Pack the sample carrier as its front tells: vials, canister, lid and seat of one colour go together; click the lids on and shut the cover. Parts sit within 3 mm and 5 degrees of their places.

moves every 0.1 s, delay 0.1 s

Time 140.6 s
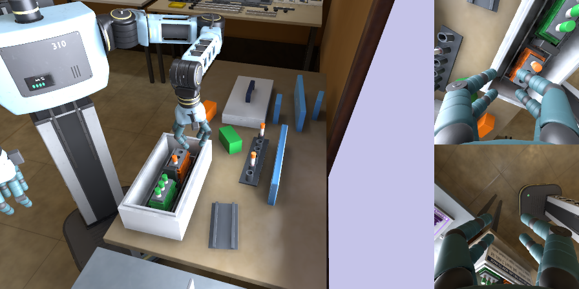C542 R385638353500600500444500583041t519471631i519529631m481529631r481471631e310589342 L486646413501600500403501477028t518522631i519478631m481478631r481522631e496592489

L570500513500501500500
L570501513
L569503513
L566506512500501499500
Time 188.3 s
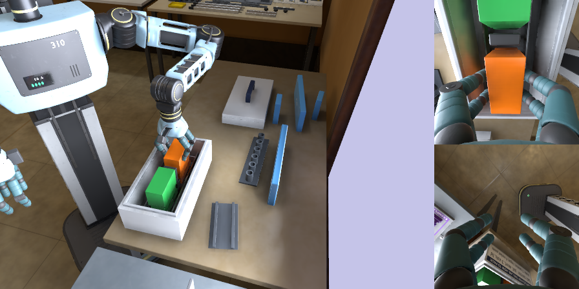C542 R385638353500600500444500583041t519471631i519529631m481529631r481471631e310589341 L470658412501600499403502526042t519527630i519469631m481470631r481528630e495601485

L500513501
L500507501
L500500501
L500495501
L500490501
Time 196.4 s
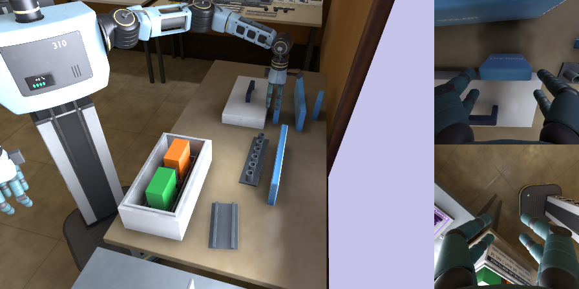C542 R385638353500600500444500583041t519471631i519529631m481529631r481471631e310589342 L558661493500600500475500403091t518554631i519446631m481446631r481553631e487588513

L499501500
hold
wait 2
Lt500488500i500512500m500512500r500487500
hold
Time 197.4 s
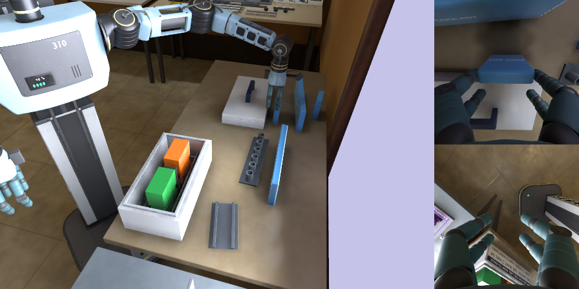C542 R385638353500600500444500583041t519471631i519529631m481529631r481471631e310589342 L559663493500600500475500403074t518544631i519454631m481458631r481541631e487588513

Lt500479497i500536495m500531494r500469494
Lt500470494i500548488m500540488r500459487
L498495501t500475496i500540492m500526493r500474492
L498487500t500483498i500530496m500502500r500498500
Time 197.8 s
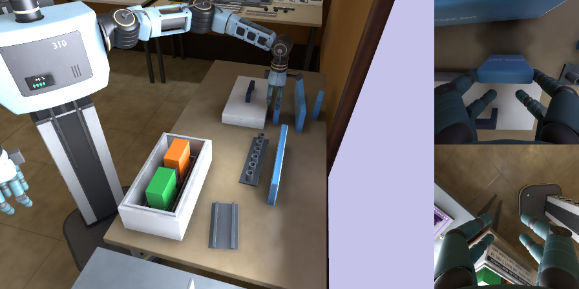C542 R385638353500600500444500583041t519471631i519529631m481529631r481471631e310589342 L559663493500600500475500403070t518541631i519455631m481483628r481516627e487588513

L497472499499502500500t500488499i500522498m500483506r500517506
L494455497499506500500t500492500i500516499m500479506r500521507
L487443493500513500500t500494500i500512500m500480504r500520505
L479438486500520500500t500496500i500509500m500485502r500515502
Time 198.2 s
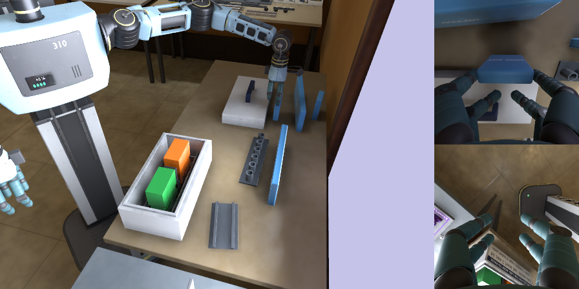C542 R385638353500600500444500583041t519471631i519529631m481529631r481471631e310589342 L558656493500600500473500404071t518542631i519454631m481480629r481518628e486586515

L469440480500526500500t500497500i500507500m500489501r500511501e486489519
L461446473500529500500t500497500i500505500m500492500r500508500
L453455468500531500500t500498500m500494500
L448465464500531501500t500494500i500511500m500501500r500499500
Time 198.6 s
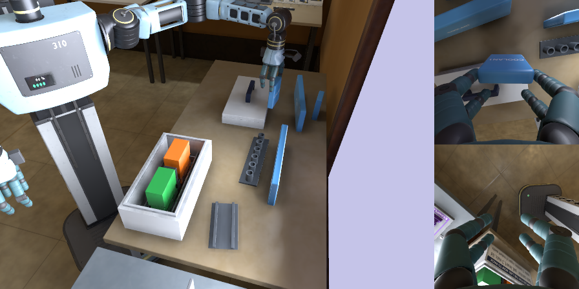C542 R385638353500600500444500583041t519471631i519529631m481529631r481471631e310589342 L550637487501600500451500413073t518543631i519454631m481465631r481533631e481582521

L444474462500531501500t500490500i500517499m500509499r500491499
L441480460500531501500t500484499i500526497m500518497r500482497
L439486459500531501500
L439491458499531502500t500487499i500519499m500506499r500494499
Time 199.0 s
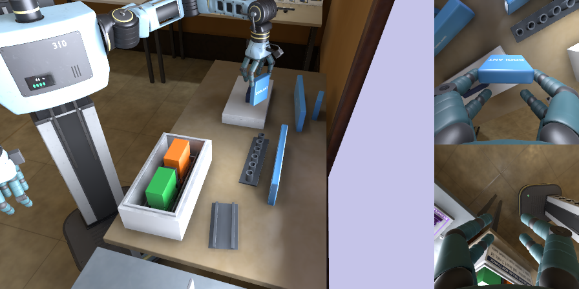C542 R385638353500600500444500583041t519471631i519529631m481529631r481471631e310589341 L534628475501600501424501435072t518543631i519455631m481470630r481528630e476579526

L439495457499531502500t500491500i500514500m500494502r500506502e500503501
L438498457499531502500t500493500i500510500m500489502r500511502e505506496
L438499457500531501500t500495500i500508500m500488502r500512502
L438500458500531501500t500497500i500506500m500490501r500510501
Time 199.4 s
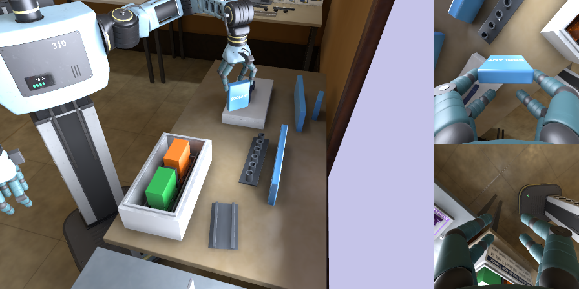C542 R385638353500600500444500583041t519471631i519529631m481529631r481471631e310589341 L515626462501600500407501463072t518543631i519455631m481473630r481525630e475579527

L439501458500531501500i500505500m500492500r500508500
L439502458499531502500m500495500r500505500
L439503458499530502500t500494500i500511500m500502500r500498500
L439504458499527501500t500489500i500518500m500510499r500490499
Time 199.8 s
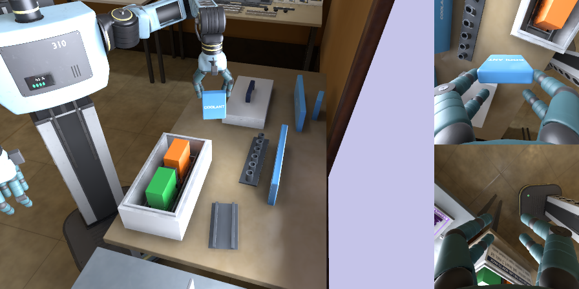C542 R385638353500600500444500583041t519471631i519529631m481529631r481471631e310589341 L496626448501600501400501496073t518543631i519454631m481463631r481535631e480581522

L446506463499521501500t500483499i500527498m500519497r500481497
L457508471499513501500i500525498r500484497
L471508481500507501500t500488499i500519499m500505499r500495499
Lt500491500i500514500m500494502r500506502
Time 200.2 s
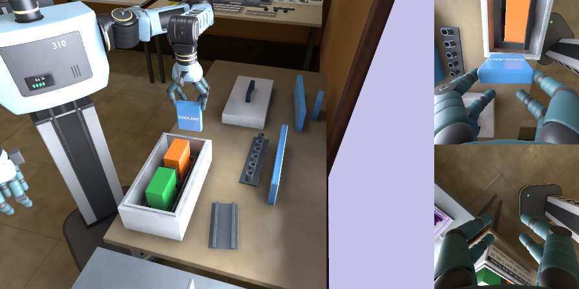C542 R385638353500600500444500583041t519471631i519529631m481529631r481471631e310589341 L479628436500600500402500521071t518542631i519455631m481477629r481521629e488585511

L492502496t500494500i500510500m500488502r500512502
Lt500496500i500508500m500487502r500512502
L498500500499500501500t500497500i500506500m500490501r500510501
Lt500497500i500505500m500492500r500508500
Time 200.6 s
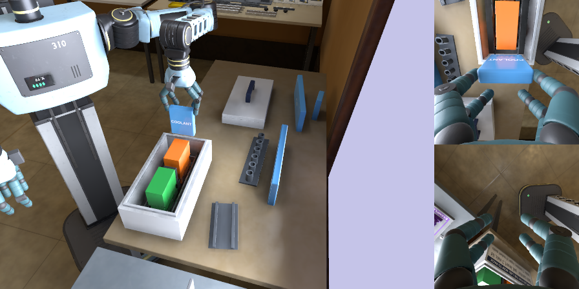C542 R385638353500600500444500583041t519471631i519529631m481529631r481471631e310589342 L476629433500600501403500524072t518543631i519454631m481469631r481529630e490587507

Lt500496500i500507500m500497500r500503500
L499499501t500492500i500513500m500505500r500496500
L499502501t500486499i500522498m500514498r500486498
L499507500500501499500t500482498i500528497m500520496r500480496
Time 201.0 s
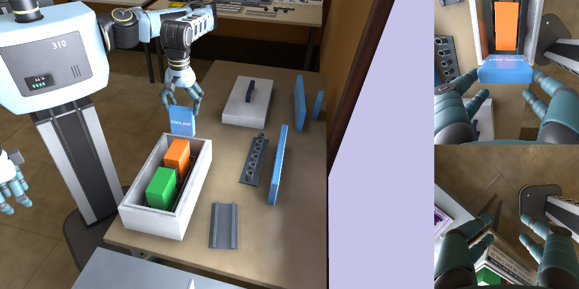C542 R385638353500600500444500583041t519471631i519529631m481529631r481471631e310589342 L475630433499600500403499524073t518543631i519454631m481464631r481534631e490587507

L498515500t500485499i500525498m500513498r500487498
L498523500t500489500i500518499m500500501r500499500
L499530501t500493500i500513500m500490502r500510502
L499535502t500495500i500510500m500487502r500513502
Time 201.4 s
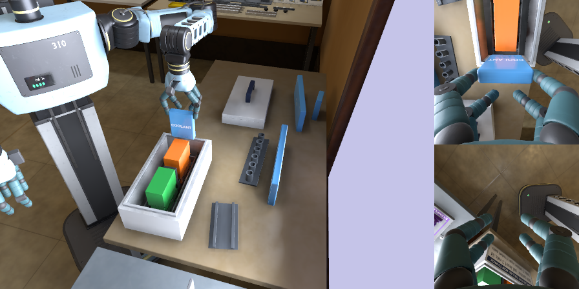C542 R385638353500600500444500583041t519471631i519529631m481529631r481471631e310589342 L475634433500600500403500524071t518542631i519455631m481479629r481519629e490587507

L500536503t500496500i500507500m500488501r500513502
L500533503t500497500i500506500m500490501r500510501
L500528502t500497500i500504500m500493500r500507500
L499523501t500495500i500508500m500498500r500501500
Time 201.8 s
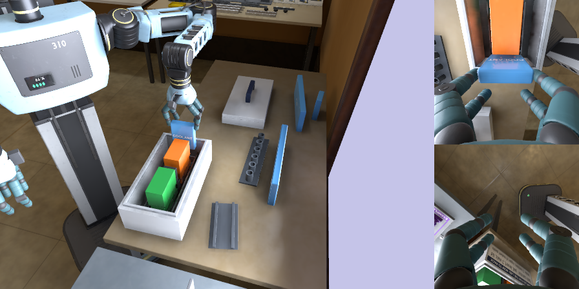C542 R385638353500600500444500583041t519471631i519529631m481529631r481471631e310589342 L476645433500600501403500525073t518543631i519454631m481466631r481533631e489589508

L498521500t500491500i500514500m500506499r500494499
L499521500t500486499i500523499m500516498r500485498
L499519500t500483498i500528497m500520496r500481496
L499515500t500485499i500524498m500512498r500489498
